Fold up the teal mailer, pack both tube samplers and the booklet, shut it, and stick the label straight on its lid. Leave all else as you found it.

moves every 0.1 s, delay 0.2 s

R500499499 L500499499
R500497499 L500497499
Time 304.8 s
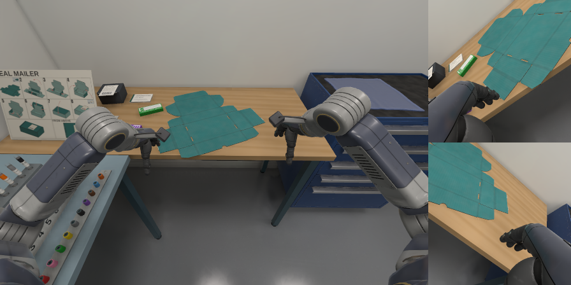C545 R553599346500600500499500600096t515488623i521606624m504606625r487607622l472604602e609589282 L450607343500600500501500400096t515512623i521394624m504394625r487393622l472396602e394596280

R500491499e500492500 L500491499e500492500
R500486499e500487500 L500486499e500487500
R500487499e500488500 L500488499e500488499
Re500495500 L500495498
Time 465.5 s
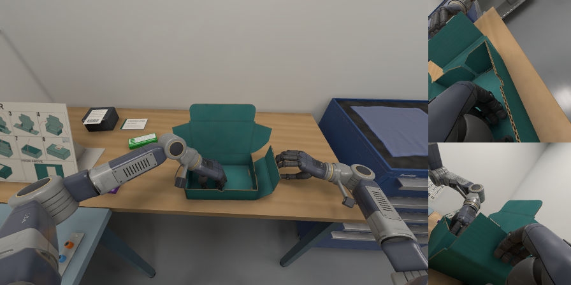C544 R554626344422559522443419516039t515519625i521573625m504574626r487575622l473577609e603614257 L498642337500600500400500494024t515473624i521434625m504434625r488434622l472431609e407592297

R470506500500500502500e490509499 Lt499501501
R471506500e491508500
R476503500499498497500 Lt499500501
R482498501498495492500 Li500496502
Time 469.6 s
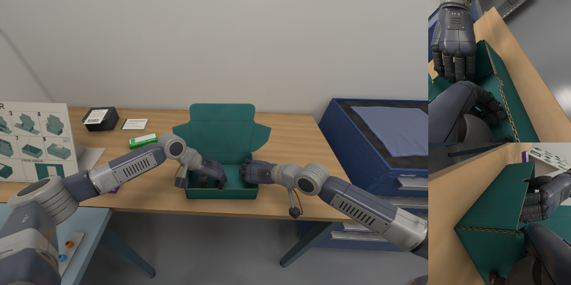C544 R535638349500569572400499501012t515536622i521563625m504562624r487561622l472562609e617594262 L498642337500600501400500494023t515472624i521434626m504434625r488434622l472431609e407593297

Rt501522491i498482494m501492497l500498500
Rt501523491m500492497r501495498
Rt501524490i499481493
Rt502525489m500492497
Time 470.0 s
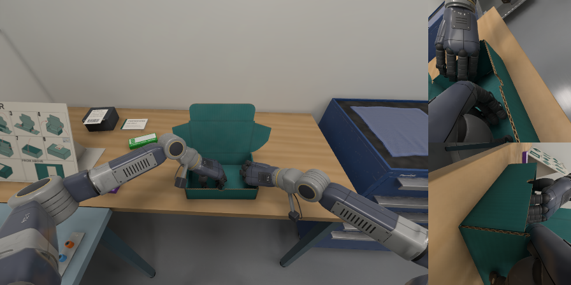C544 R535638349500567574400499500009t515537622i521562625m505561624r487560622l472561609e617594261 L498642337500600501400500494023t515472624i521434626m504434625r488434622l472431609e407592297

Rt502526488i499481492m500491496
hold
R502502506501501500500 Li501497500
hold
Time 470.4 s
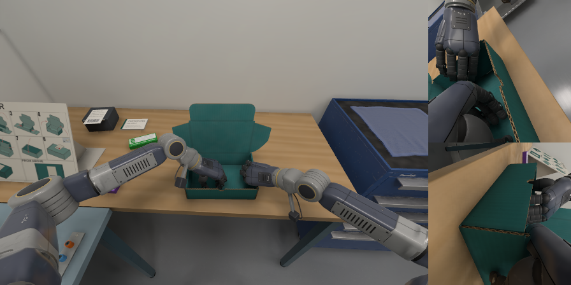C544 R535638349500568574400499500008t515538622i522561625m504560624r488559621l472560609e617594261 L498642337500600501400500494023t515472624i521434626m504434625r488434622l472431609e407592297

R501500505
R501499504 Li501499501
R501498503
hold
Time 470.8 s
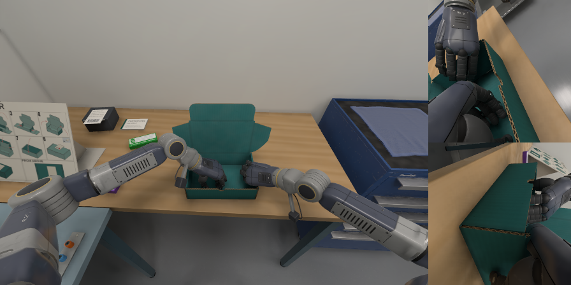C544 R535638349500567574400499501007t515538622i522561625m504560624r488559621l472560609e617594261 L498642337499600501400499494023t515471624i521433625m504434625r488434622l472431609e407592297

R501498503t502524489
Li501499502
Li501500502
hold
Li500499501
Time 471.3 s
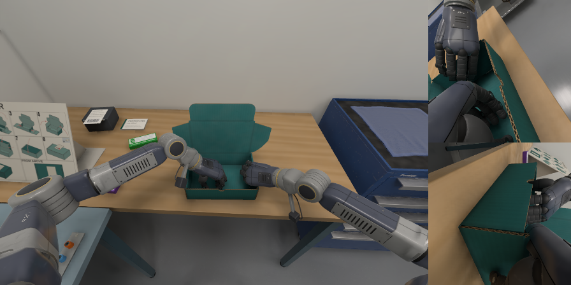C544 R535638348500568574400499501008t515538622i522561625m504560624r488559621l472560609e617594260 L498642337500600500400500494023t515472624i521434625m504434625r488434622l472431609e407592297

R501500503 Lt498500500
R501505504 Lt498499500
R502510504
R502514504m501491495 Li501498500
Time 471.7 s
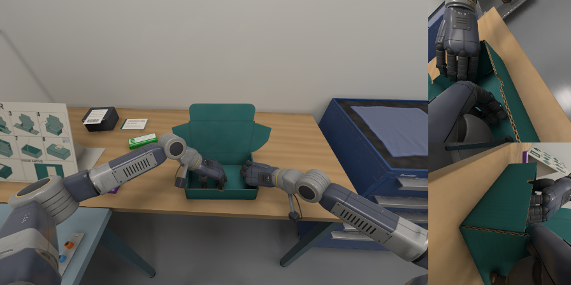C544 R535638349500567574400499501007t515538622i522560624m504560624r488559621l472560609e617595260 L498642337500600500400500494023t515473624i521435626m504434625r488434622l472431609e407592297

R501518504
R501522504t506526488i499487495m500495498
R501524504 Li501499501
R501524504 Li501500501
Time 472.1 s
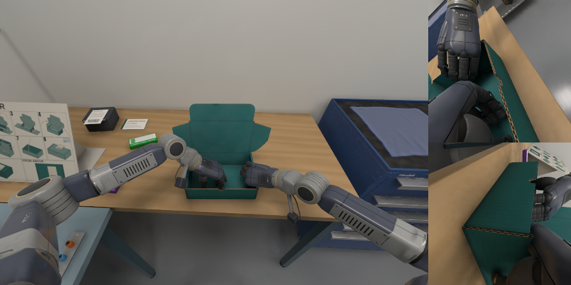C544 R535639350500567574400498502003t512538621i521556623m504557623r488558621l472560609e616596261 L498642338500600501400500493023t514471624i521433625m504434625r488434622l472431609e407593298

hold
Rt508525488i499489495m501496498r500497499 Lt500501501
Rt508524490i499489496 Li502500501
Rt508523490i499490496m501497499 Lt500502501
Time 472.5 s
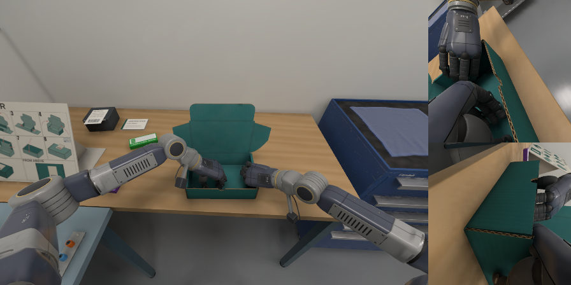C544 R536640350501568573400499503004t510538621i521556623m504558623r488558621l472560609e616597261 L498642338500600501400500493023t514471624i520433625m504434625r488434622l472431609e407593298

Li502501500
R500518506t504513495i500494498m500498499r500498500 L497515499
R499510509502497499500t500501500i500499500m500499500r500499500 Lt500503500
R499503510501497499500t500499500i500501500m500501500r500502500l500502500 Li501501501
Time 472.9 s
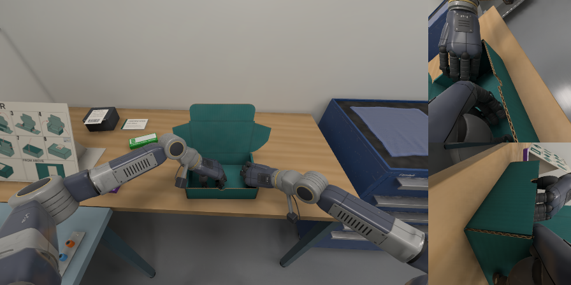C544 R536640350501568573400499503004t510538621i521556624m505558623r488558621l472560609e616597261 L498642338499600501400499493022t514471625i522433625m504434625r488434622l472431609e407592298

R499498510500498500500t500498500i500503500m500503500r500504500l500503500
R500492507496499500500t500498499i500504500m500505500r500505500l500505500 Lt502502500i500500501
R500484501490499501500t501493501i500509501m500508501r500510500l500509500
R499479497485500501500t503482502i500518502m500515502r500513500l500514500
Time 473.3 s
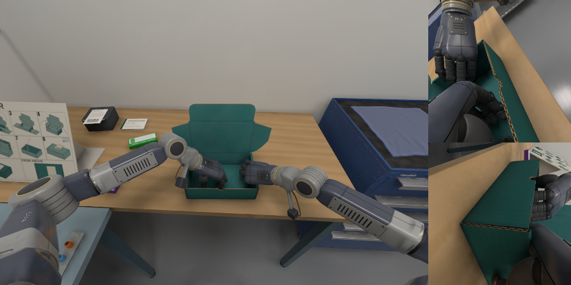C545 R535638350500572570400500500011t510534622i521559624m504560623r488561621l472563609e617591265 L498642337499600500400499494023t514473624i522436625m504434625r488434622l472431609e407592297

R499480496482500500500t503476502i500523501m500519501r500517501l498522500 Li499498501
R499481496481499500500t503481501m500517501r500513501l500517500
R499480496481499501500i500509500m500511500r500512500l501510499e498477519 Lt502500501i499497501
R500481496481500501500i500503500
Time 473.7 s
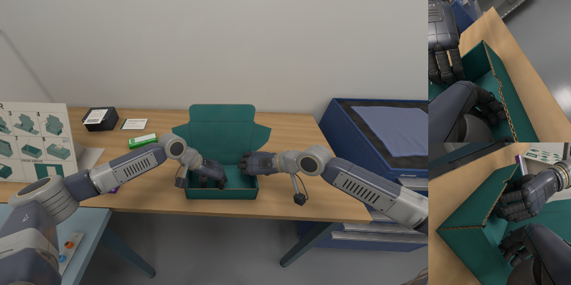C544 R535630348499587549400499500054t513512624i521582625m504580625r488579622l471585610e617581274 L498642337500600500400500494023t514473624i522436625m504434625r488434622l472431609e407592297

R500482496481500502500l501501500
R501482497483499503500 Lt503500501i499497501
R504482498485499505500 Li499497501
R507483499488500508500
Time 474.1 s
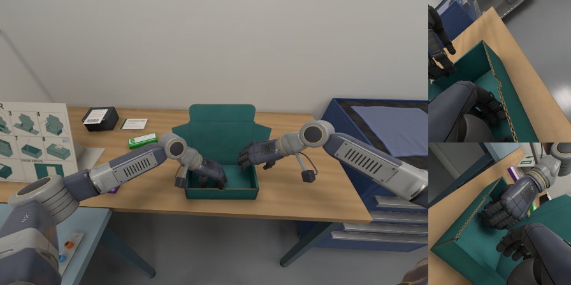C544 R535623345497596526400497500062t514508624i521585625m504585625r488586622l472588609e616575279 L498642337499600500400499495023t514472624i521435625m504434625r488434622l472431609e407592297

R511483500491501512500 Li499497501
R514484500493501514500e504512488 Lt504501500
R517485501496502516500e504516485
R518485502497503518500e503519484
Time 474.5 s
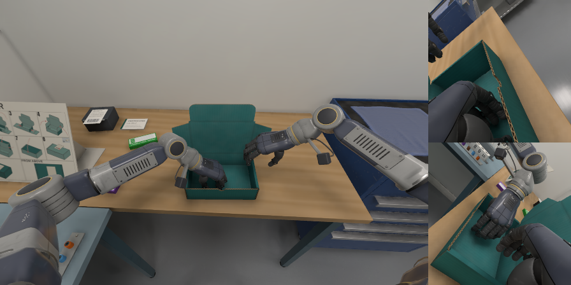C544 R539614344480597509402479502062t514508624i521585625m504585625r488586622l472588609e616578279 L498642336499600500400499495022t514472625i521435625m504434625r488434622l472431609e407592297

R518485502497502519500e501520485
R518485502498502518500e499519488 Li499496501
R518486502498502518500e498518489 Lt505501500
R514489501498502514500
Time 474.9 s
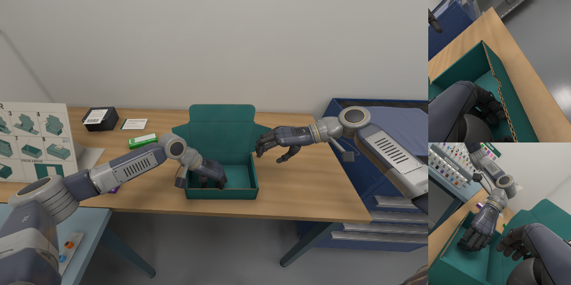C544 R547607345454588507412453506062t514508624i521585625m504585625r488586622l472588609e616586272 L498642336499600500400499495023t514472624i521435625m504434625r488434622l472431609e407592297

R506495501499501507500
R500499500 Lt505500501
Lt504500501i499495502
hold
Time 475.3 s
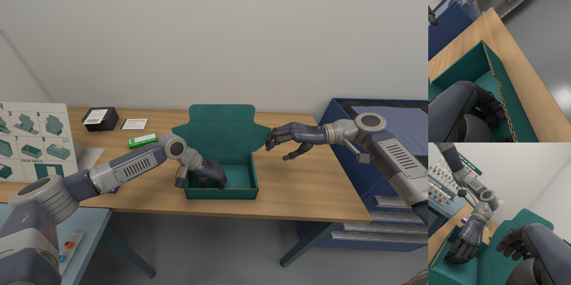C544 R550604345442581507419442508062t514508624i521585625m504585625r488586622l472588609e616590270 L498642336499600500400499495023t516473624i521435625m504434625r488434622l472431609e407592297

Lt502500501
R499500501499500501500
R498497507498503506500
R497493513497507511500 Lt501500500i499495501
R497491515497508514500 Lt500501500
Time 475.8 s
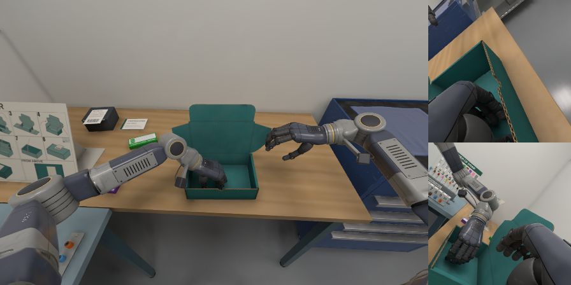C544 R550603345441581506420441509062t514508624i521585625m504585625r488586622l472588609e615591270 L498642337499600500400499495023t517472625i521435625m504434625r488434622l472431609e407592297

R497491515497508515500
R497490515497508515500 Li499495501
R496490516497509514500e487521499 Lt499500500
R496491516497509514500
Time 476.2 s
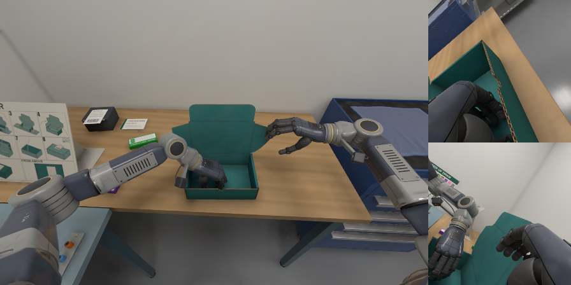C544 R548599352426567510436426521062t514508624i521585625m504585625r488586622l472588609e611598270 L498642336499600500400499495023t517472625i521435625m504434625r488434622l472431609e407592297

R496492515497508515500 Li500494502
R496492515497508515500e482522499 Lt499501500
R495491515497509515500e481522499 Lt498501500
R495491515497509514500e481521499
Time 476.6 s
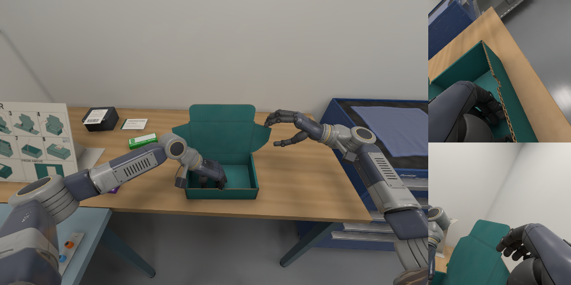C544 R547594359415550518457415532062t514508624i521585625m504585625r488586622l472588609e605607270 L498642336499600500400499495023t517472624i521435625m504434625r488434622l472431609e407592297

R495491514497508514500e479520500
R489493512497507512500e480518500
R480494510498506510500e483514500 Lt497500501
R467497506499503506500e485511502 Li500493502m501500501
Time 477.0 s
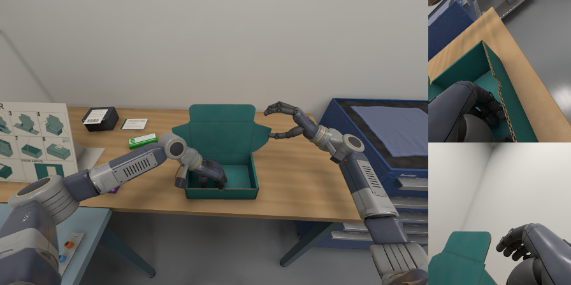C544 R545590365409534526478411539062t514508624i521585625m504585625r488586622l472588609e598613270 L498642336500600500400500494023t517472624i521435625m504434625r488434622l472431609e407592297

R459499502500501502500e486509503
R471500497505499499500e490506503 Lt496501500
R490500493511498497500e495502502 Li501494502
R500500494513497496500 Lt495501500m499500500
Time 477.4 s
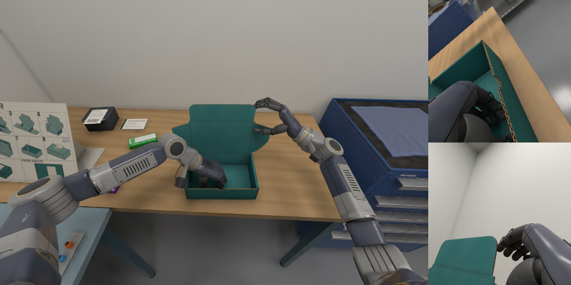C544 R532588367408525530489410542062t514508624i521585625m504585625r488586622l472588609e591618271 L498642337499600500400499494022t517471625i521434625m504434626r488434622l472431609e407592297

R501500497513496495500
R502500499513496495500
R501501499513497496500i501500500 Lt496501499i500493501
R502501497514497496500
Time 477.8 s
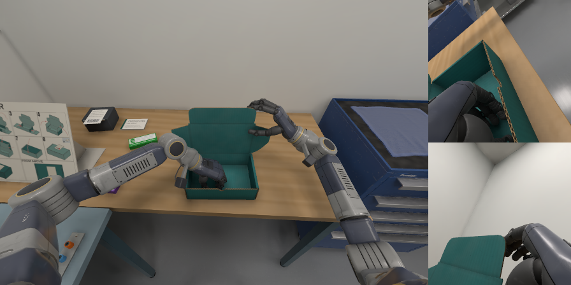C544 R530588365408525530482405525062t517508624i520585625m504585625r488586622l472588609e590618273 L498642337500600500400500494022t515472625i521435626m504435626r488434622l472431609e407592297

R502502495516496494500t494500500
R502503495517495494500t491500500 Lt498501500
R502504495517495494500t489499500 Lt499501500i500493502
R502504497515496494500t487498500i502498501e504491509 Lm501500500
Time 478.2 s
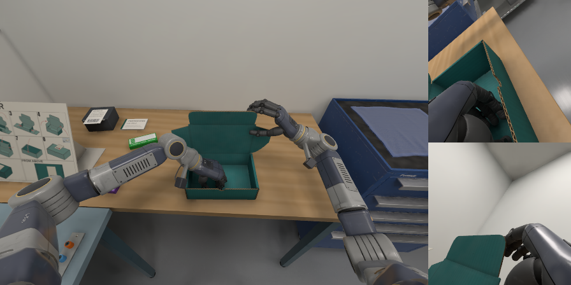C544 R530588363408525530474403500062t523509624i520587625m504585625r488586622l472588609e589616278 L498642337500600500400500494023t513472624i521434625m504434625r488434622l472431609e407592297

R501505498513497495500t485497500e504492508 Lt500501501
R501506499512498496500t484496500
R501506499512498496500t483495499i502496500 Lt501500501
R501508498513497495500t484494498
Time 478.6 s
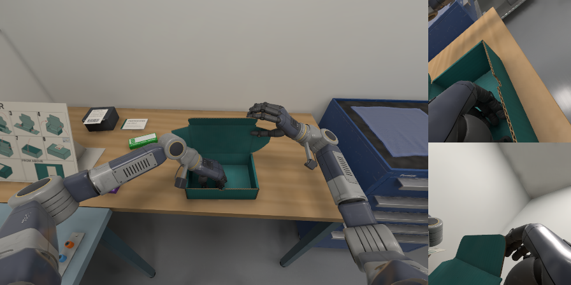C544 R531589361408525529469407482060t521511625i520588625m504585625r488586622l472588609e590613281 L498642337500600500400500494023t513472624i521434625m504434625r488434622l472431609e407592297

R502512498513497495500t484492498 Lt502501501i499493502
R502515498512498495500t485490497i503497500 Li499494502
R501518499509498496500t486487498 Lt503502501
R501519501t488484498
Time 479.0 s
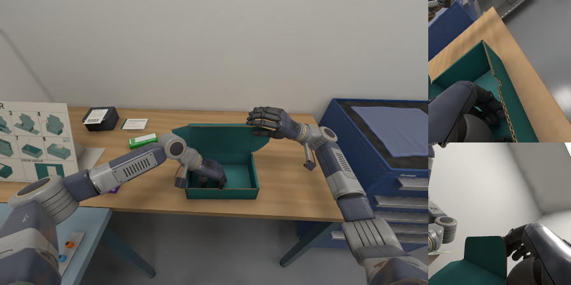C544 R531591359408525529466413465055t516516625i520586625m504585625r488586622l472588609e590612283 L498642337500600500400500494022t513471624i521434625m505434625r488434622l472431609e407592297

R500520503501500499500t490483498 Lt504502500
R500519503498501500500t494484498
R499517503496501500500t496486498e500502498 Lt505502500i500493501
R499514504495501500500t504498501i500496500m500499500r500495500l500495500
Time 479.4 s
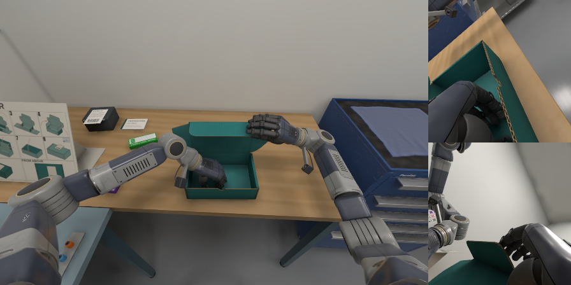C544 R531598359408525530464417458060t508511624i522587625m504585625r488586622l472588609e588612284 L498642337500600500400500495022t513472625i521434626m505434625r488434622l472431609e407592297

R499511504495501501500t506513501i499492500m500497500
R499508503t507526498i499486499m500493499
Rt506534495i499483499m500490499r500495500 Lm499500500
Rt502490500i500503500m500501500r500502500l500505500 Lt504502501
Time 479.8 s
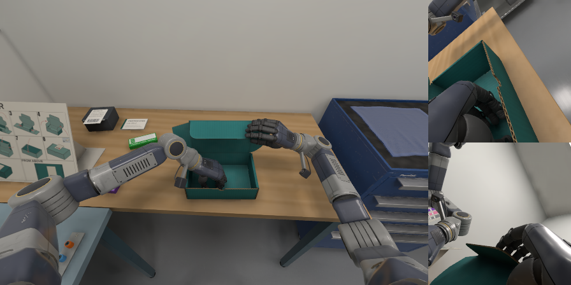C544 R531602360408525530465414463063t511508624i522586625m504586625r487584622l473583610e588613283 L498642337500600500400500495023t515472624i521434625m505434625r488434622l472431609e407592297

Ri500509500m500505501r500504500
Ri500511500
Rm500502500r501502500
Ri499502500
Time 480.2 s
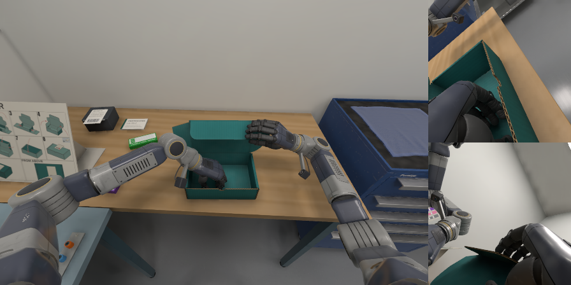C544 R531603360408524530465413464058t515513624i521586625m504587625r487587622l472588610e588614283 L498642337499600500400499495023t515472624i521434625m504435625r488434622l472431609e407592297

Ri499500500 Lm500499501
Ri500499500m500498500r500499500 Li499494502
R498500499t500495500i500502500m500502501r500503500l500504499
R498491493496501500500t500490500i500509499m500509500r500510499l500509497
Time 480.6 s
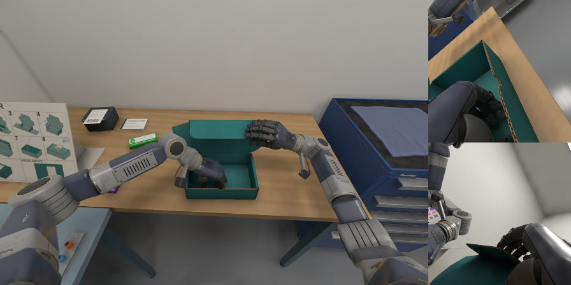C544 R531603360408524530465413464066t515508624i521590625m504589625r488588622l472588610e588613283 L498642337499600500400499495023t515472624i521434625m504435625r488434622l472431609e407592297

R499481487492502502500i500510499m500510500r500509500l500508497 Lt504501501i499493502
R505473492488504503500t500494500i500507500m500506500r500505500
R513470501485504504500m500501500e510500489
R526477506485504505500i500498501m500498500e512495493 Lm501498500
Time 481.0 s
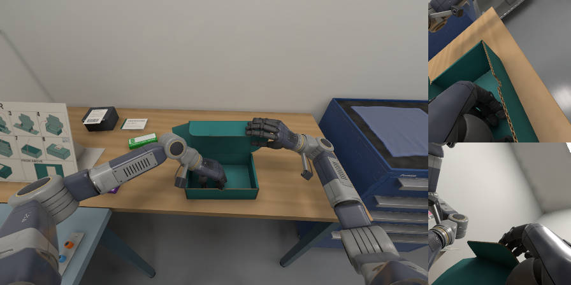C544 R531597356408525530466410472084t515499624i521599624m504598625r488597621l472596607e589617277 L498642337499600500400499495023t515472624i521434625m504435625r488434622l472431609e407592297

R536487506486504505500i500496501e512495492
R540498504487503502500i500496500e513494493 Lt504502501
R538507503489502498500e514492495 Lm500501500
R531515503491501493500e515488498
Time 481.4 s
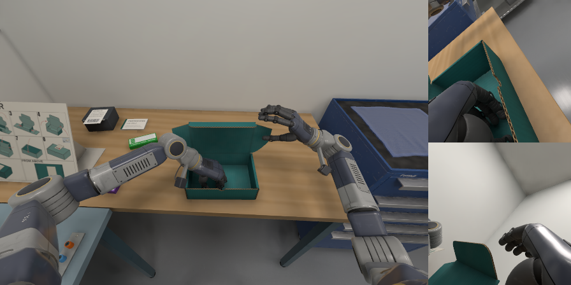C544 R542589358408526530471405492085t515498624i521598625m504597625r488597622l472597606e593615274 L498642337500600500400500495023t515472625i521434625m504433625r488434622l472431609e407592297

R522520502493499488500
R517522502493498484500
R515522503493498483500
R515523503494498483500 Lt504502500
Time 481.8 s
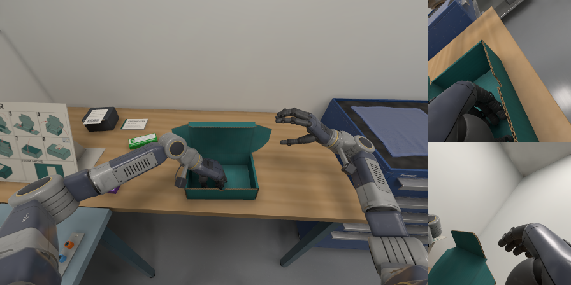C544 R555595359412538527462408505084t515498624i521596625m504596625r488597622l472597606e599610273 L498642337499600500400499495023t515472625i521434625m504434625r488434622l472431609e407592297

R515524502494498483500
R514523503494498483500
R513522503494498484500
R508514502496499489500e507487504
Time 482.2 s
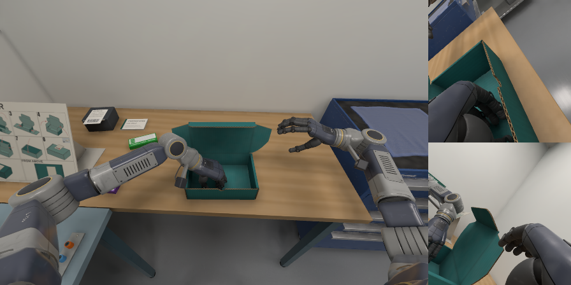C544 R563606359424562520440421512084t515498624i521596625m504596625r488597622l472597606e604603276 L498642337499600500400499495023t515472625i521435625m504434625r488434622l472431609e407592297

R503505500 Lm499500500
hold
hold
Lt501501500m500499500
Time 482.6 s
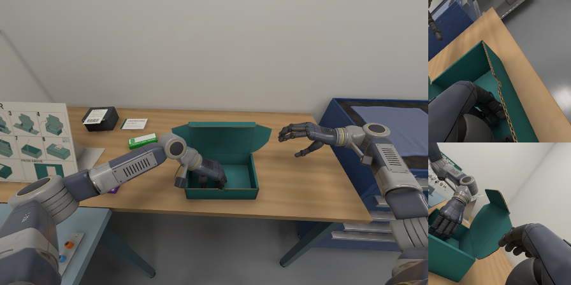C544 R567613360434574514428433516084t515498624i521596625m504596625r488597622l472597606e607598278 L498642336500600500400500495023t517473624i521435625m504435625r488434622l472431609e407592297

Lt501500500
R494500510t500508500i500491500m500493500r500492500l500494503 Li500492502
R485500528t500513500i500486500m500488500r500488500l500489503 Lt500500501
R474500534t500512500i500487500m500488500r500488500
R462500523t500512500i500487500m500488500r500488500l500488501 Lt499499500
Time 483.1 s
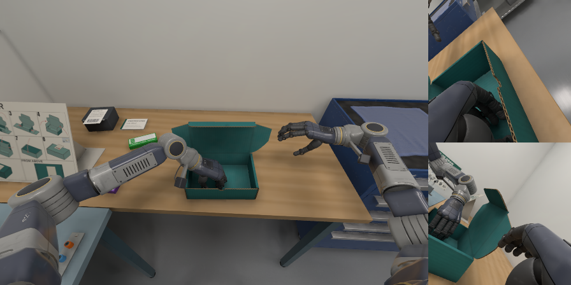C544 R566613363434574514428432515075t515502624i521591625m504592625r488592622l472593608e606597280 L498642337500600500400500495024t517473624i521435625m504434625r488434622l472431609e407592297

R464500506t500510500i500495500m500490500r500490500l500495500e495506501
R482500493t500503500i500495500m500495500r500495500l500496500 Lm500501500
R497500484t500502500m500496500r500497500l500497500 Lt498500500
R500501477t500501500i500499500m500499500
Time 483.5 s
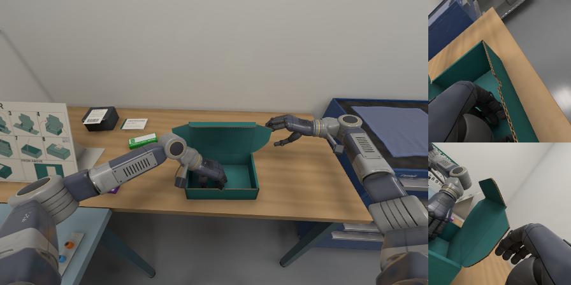C545 R552613370434574514427433515046t515516624i521578625m504578625r488578622l472581609e601596288 L498642336500600500400500495024t517472625i521434626m504434625r488434622l472431609e407592297

R497501475t501513498i500494499m500496499 Lt497500500
R492500477500501500500t502525494i500487498m500493498
R487500478499503500500t502525494i500486498m500492498 Lt497499500
R484500478499505500500t499491502i501505501m500502501e502516472 Li500492502
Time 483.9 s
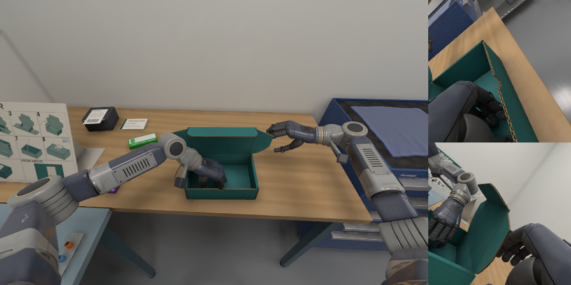C544 R551613359435574515428433516029t516528623i520570624m504573624r488576622l472578610e604603276 L498642336500600500400500494023t517473625i521435626m504435625r488434622l472431609e407592297

R481501478500506500500i502511502e500517470 Lt496499500
R477501478500508500500i502515502e496520469
R473500481500511500500i502511501m500502500e493521469
R469500486500513500500i501508501e490519472 Lt495499499i500491501
